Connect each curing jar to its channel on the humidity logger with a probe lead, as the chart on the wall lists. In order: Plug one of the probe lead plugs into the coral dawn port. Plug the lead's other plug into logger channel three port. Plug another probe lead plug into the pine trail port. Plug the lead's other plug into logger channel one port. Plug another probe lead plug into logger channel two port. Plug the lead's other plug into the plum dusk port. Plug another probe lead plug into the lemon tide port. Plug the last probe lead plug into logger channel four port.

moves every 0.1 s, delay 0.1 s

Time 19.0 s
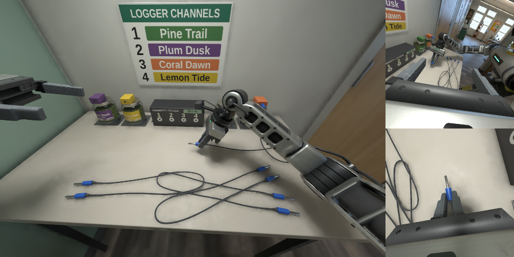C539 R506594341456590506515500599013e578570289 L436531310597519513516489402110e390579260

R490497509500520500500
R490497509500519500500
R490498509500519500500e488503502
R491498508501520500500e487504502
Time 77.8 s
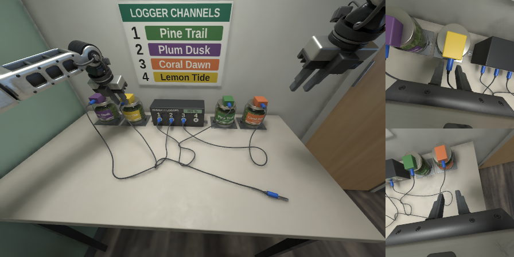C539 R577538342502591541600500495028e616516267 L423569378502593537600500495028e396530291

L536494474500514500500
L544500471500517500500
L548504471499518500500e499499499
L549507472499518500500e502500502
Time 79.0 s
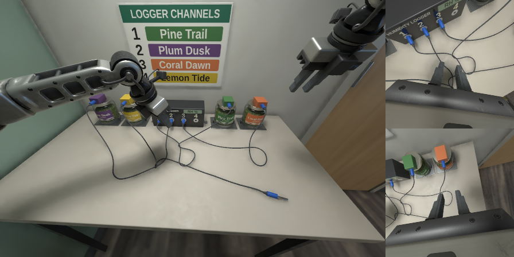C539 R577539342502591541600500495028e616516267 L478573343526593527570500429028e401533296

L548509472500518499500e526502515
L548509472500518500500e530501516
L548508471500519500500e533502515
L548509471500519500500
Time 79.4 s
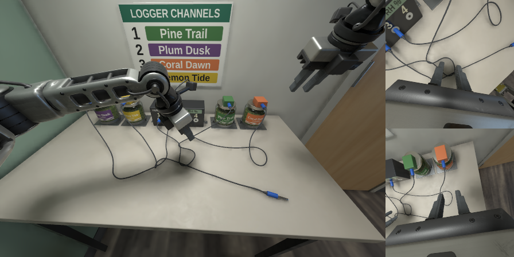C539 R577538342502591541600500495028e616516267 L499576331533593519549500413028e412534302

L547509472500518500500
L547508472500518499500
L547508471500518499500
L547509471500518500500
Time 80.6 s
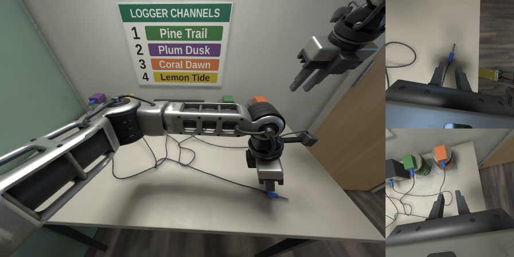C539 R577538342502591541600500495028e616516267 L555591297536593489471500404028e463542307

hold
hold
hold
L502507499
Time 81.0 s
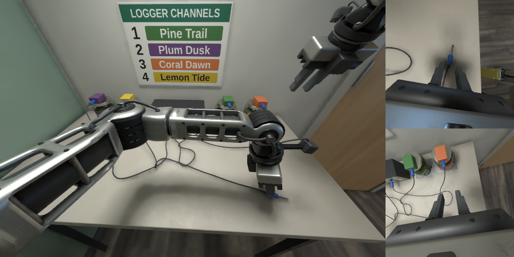C539 R577538342502591541600500495028e616516267 L556594296536592487467500406028e464544306

L504514498
L506518497
L506517498
L505513498
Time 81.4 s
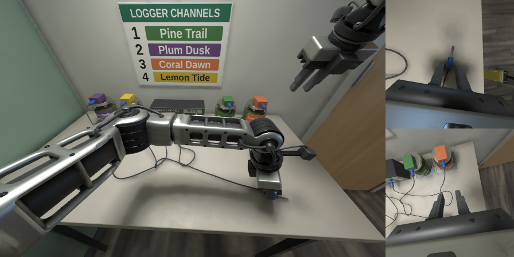C539 R577538342502591541600500495028e616516267 L558600295536592487467500406028e466547306

L503508499
L501504500
hold
hold
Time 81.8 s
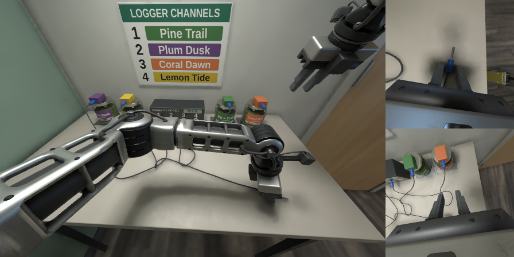C539 R577538342502591541600500495028e616516267 L559603295536592487467500406028e467549305

L500500500500500500472
hold
hold
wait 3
L500488500
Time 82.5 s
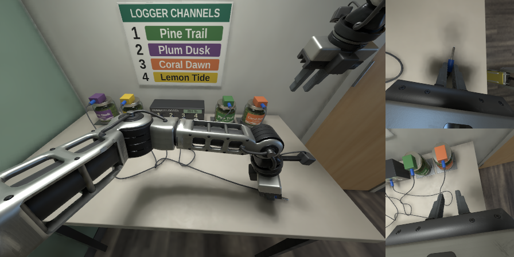C539 R577538342502591541600500495028e616516267 L559603295536592487467500406013e467549305

L498476502500498500500
L492472509500492500500
L486474517500486500500
L482480521500483500500
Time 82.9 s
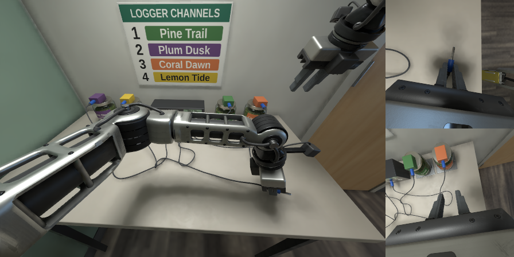C539 R577538342502591541600500495028e616516267 L558595297537592489472500404013e465545306

L481486523500482500500
L480491523500481500500
L479493523500481500500
L479494523500481500500
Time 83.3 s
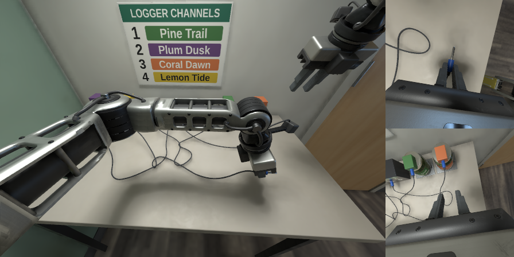C539 R577538342502591541600500495028e616516267 L550588306539592500498500400013e456540309

L480495523500481500500
L480497523500482500500
L479498523500482501500
L479497523500481500500
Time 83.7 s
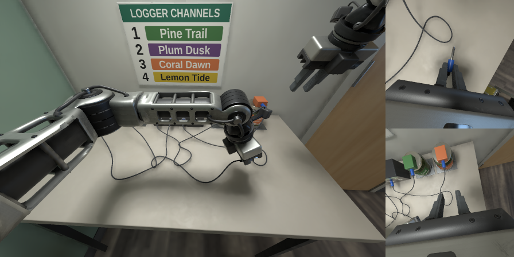C539 R577538342502591541600500495028e616516267 L541586316537592510526500403013e448538310

L479497523500481500500
L479497523500481500500
L479497523500481500500
L479497522500481500500
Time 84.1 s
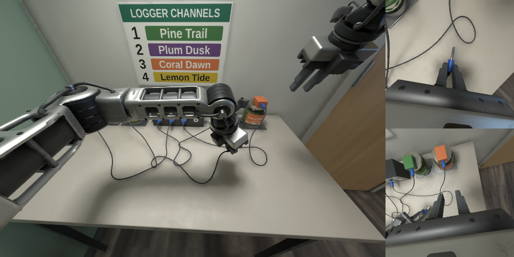C539 R577538342502591541600500495028e616516267 L532585326533592520552500415013e442536310

L478497522500481500500
L479497522500482501500
L479497523500482501500
L479498523500481500500
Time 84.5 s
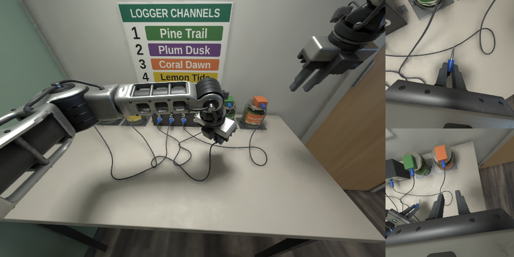C539 R577538342502591541600500495028e616516267 L522584336526592528574500433013e437535309

L478499523501481500500
L478500523501481500500
L480501523500481500500
L480503524500481500500
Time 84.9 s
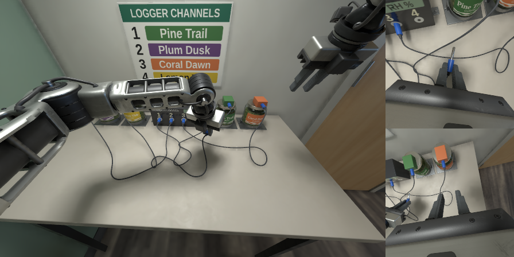C539 R577538342502591541600500495028e616516267 L513583346517592535590500456013e434534309

L480506524500481500500
L482512525500482500500e503501501
L486516525500484500500
L492519521501488500500
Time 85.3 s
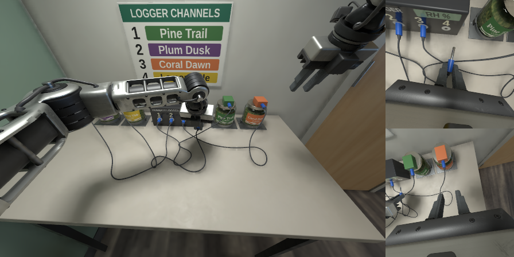C539 R577538342502591541600500495028e616516267 L505586356507592537599500483013e434535309

L497520515501493500500
L500513508500497500500
L500504503
hold
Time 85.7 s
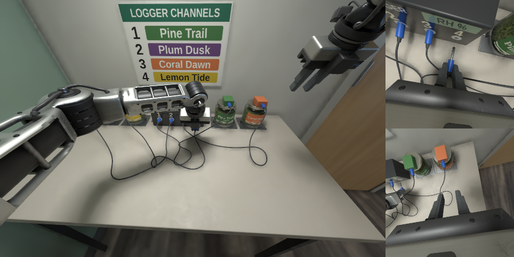C539 R577538342502591541600500495028e616516267 L503593363502592538600500496013e438538309

hold
L501500505
L501500510
L501500511
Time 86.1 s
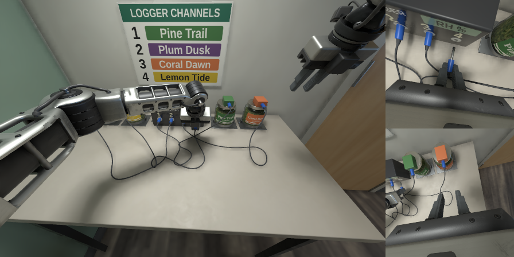C539 R577538342502591541600500495028e616516267 L503593365502592538600500495013e438538309

L501500510
L501500510
L501500511
L500500512
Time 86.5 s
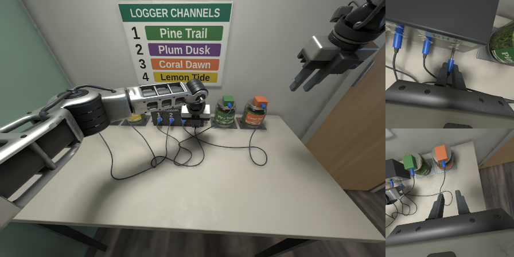C539 R577538342502591541600500495028e616516267 L503594369502593538600500495013e441538310

L501499514
L501499516501500500500
L501499517
L500499517
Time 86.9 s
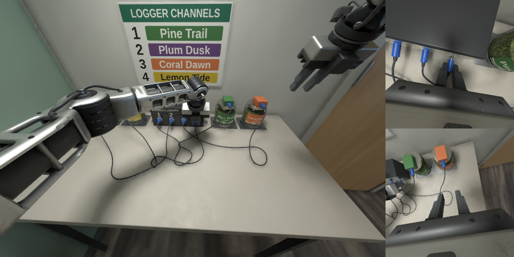C539 R577538342502591541600500495028e616516267 L503594374501593537600500496013e445539310

R500501501 L500499515
L500499511
hold
L500499507
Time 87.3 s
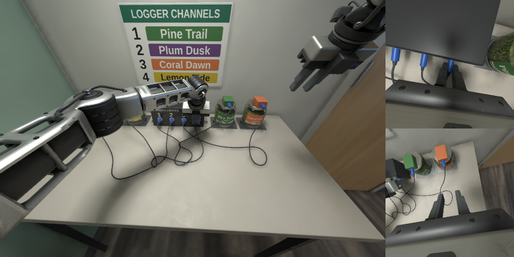C539 R577538342502591541600500495028e616516267 L504594376501593536600501495013e449539310

L500499503
L500499500
L500499498
L500499497
